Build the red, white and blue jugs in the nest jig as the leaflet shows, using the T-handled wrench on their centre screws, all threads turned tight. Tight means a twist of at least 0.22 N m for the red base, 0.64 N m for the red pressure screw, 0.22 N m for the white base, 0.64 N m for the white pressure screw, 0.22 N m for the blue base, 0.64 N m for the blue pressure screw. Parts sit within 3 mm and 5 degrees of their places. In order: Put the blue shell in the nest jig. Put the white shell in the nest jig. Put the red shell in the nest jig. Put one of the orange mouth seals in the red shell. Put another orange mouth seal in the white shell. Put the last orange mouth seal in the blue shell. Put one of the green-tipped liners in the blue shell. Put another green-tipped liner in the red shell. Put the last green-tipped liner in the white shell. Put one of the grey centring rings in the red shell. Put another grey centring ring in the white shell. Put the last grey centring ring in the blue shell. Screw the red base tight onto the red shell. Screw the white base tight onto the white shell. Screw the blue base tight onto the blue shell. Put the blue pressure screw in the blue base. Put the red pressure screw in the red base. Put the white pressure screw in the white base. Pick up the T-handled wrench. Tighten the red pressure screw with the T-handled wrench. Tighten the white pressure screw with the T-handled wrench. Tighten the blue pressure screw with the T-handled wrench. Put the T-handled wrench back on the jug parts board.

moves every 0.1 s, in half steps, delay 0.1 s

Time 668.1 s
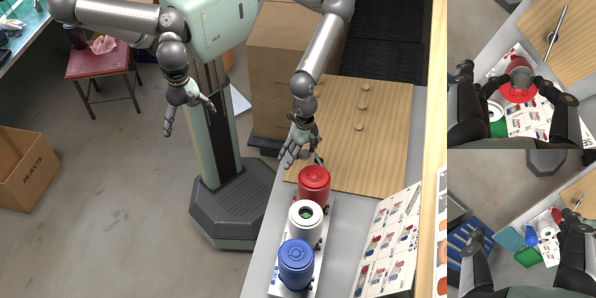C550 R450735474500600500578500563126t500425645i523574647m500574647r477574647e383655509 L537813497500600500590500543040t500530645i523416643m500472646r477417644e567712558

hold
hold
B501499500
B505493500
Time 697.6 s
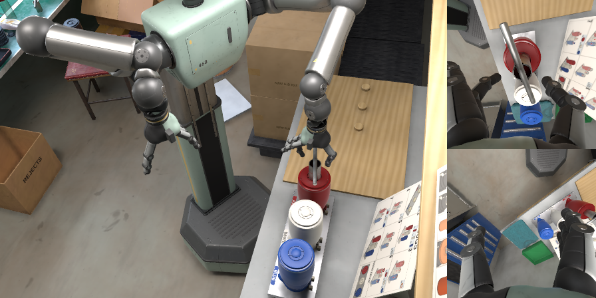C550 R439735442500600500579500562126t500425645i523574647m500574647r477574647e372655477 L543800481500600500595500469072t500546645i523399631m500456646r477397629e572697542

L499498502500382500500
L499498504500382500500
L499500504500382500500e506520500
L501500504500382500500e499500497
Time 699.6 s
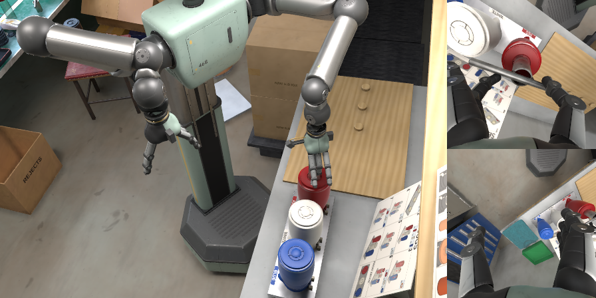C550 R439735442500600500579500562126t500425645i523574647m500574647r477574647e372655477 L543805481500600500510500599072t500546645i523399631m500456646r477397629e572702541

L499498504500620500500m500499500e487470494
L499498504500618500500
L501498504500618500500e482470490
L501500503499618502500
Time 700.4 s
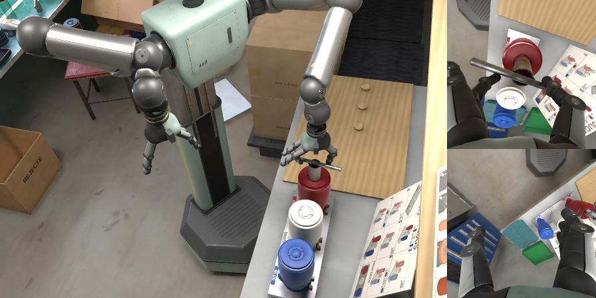C550 R439735442500600500579500562126t500425645i523574647m500574647r477574647e372655478 L543805481500600500595500468073t500546645i523399631m500455646r477397629e565689539

L499498504500614500500
L499498504499612502500e489488494
L499500502499592502500e510514503
L501500503498566499500e523532507
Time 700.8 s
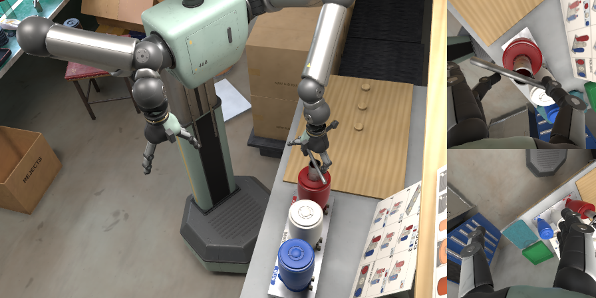C550 R439735442500600500579500562126t500425645i523574647m500574647r477574647e372655477 L543805481500600500539500408072t500546645i523399631m500456646r477397629e563687538

L503498505498516499500
L501494504500466500500
L499488504500424500500
L497482501500396500500
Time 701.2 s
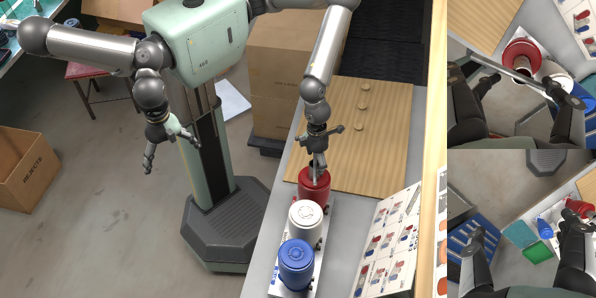C550 R439735442500600500579500562126t500425645i523574647m500574647r477574647e372655478 L543804481500600500540500408072t500546645i523399631m500456646r477397629e567691540

L499478502500384500500
L501478503500382500500
L503486503500382500500e510520503
L501496503500382500500e503518497
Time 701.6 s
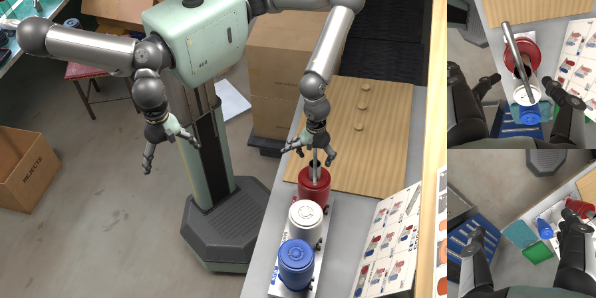C550 R439735442500600500579500562126t500425645i523574647m500574647r477574647e372655477 L543800481500600500596500471072t500546645i523399631m500456646r477397629e571695542

L499498502500382500500e504516499
L499498504500380500500
L499498504500380500500
L501500504500382500500e504520499
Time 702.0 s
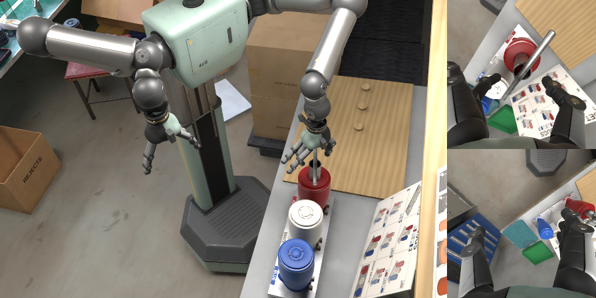C550 R439735442500600500579500562126t500425645i523574647m500574647r477574647e372655477 L543800481500600500583500556072t500546645i523399631m500456646r477397629e573700543

L501500504500382500500e499500497
L501500504500382500500e499502497
L499506502500382500500e495500494
L499516502500384500500
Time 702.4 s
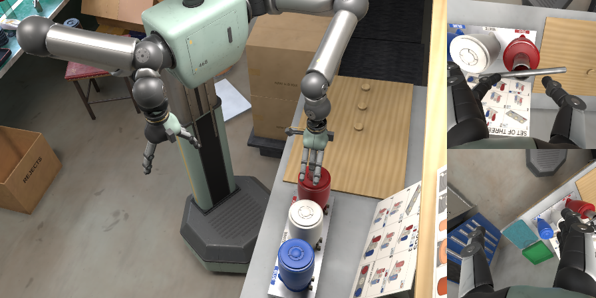C550 R439735442500600500579500562126t500425645i523574647m500574647r477574647e372655477 L543800481500600500509500600072t500546645i523399631m500456646r477397629e573701542

L499520502500404500500
L501520504500432500500e503528497
L501512504498464499500e501510498
L499502504498486499500
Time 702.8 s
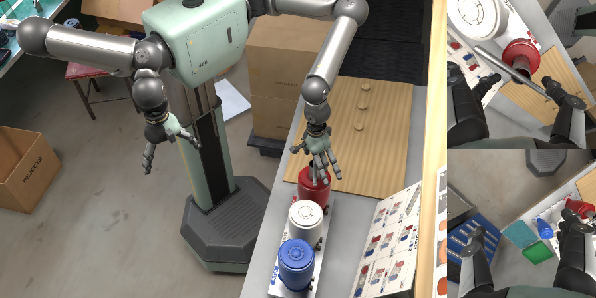C550 R439735442500600500579500562126t500425645i523574647m500574647r477574647e372655477 L543805481500600501448499585072t500546645i523399631m500456646r477397629e573705542

L499498504
hold
L499498502500504500500
L501500503500522500500
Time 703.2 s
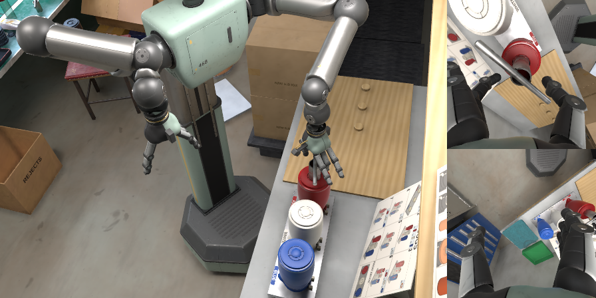C550 R439735442500600500579500562126t500425645i523574647m500574647r477574647e372655477 L543805481500600500446500584072t500546645i523399631m500456646r477397629e573705542

L501500504500546500500
L501500504500578500500
L499500504500604500500e491476495
L499498502499616502500
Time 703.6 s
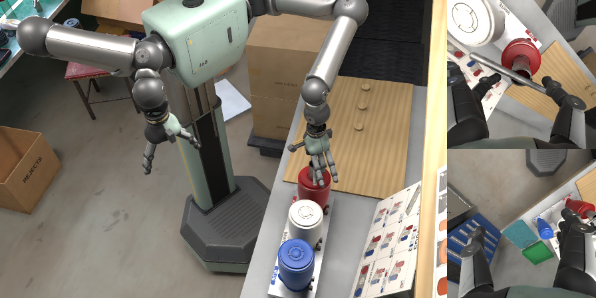C550 R439735442500600500579500562126t500425645i523574647m500574647r477574647e372655477 L543805481500600500487500599072t500546645i523399631m500456646r477397629e572702541

L499498504499618502500e487470494
L499498504500620500500
L501498504500620500500
L499500504500618500500e482472490
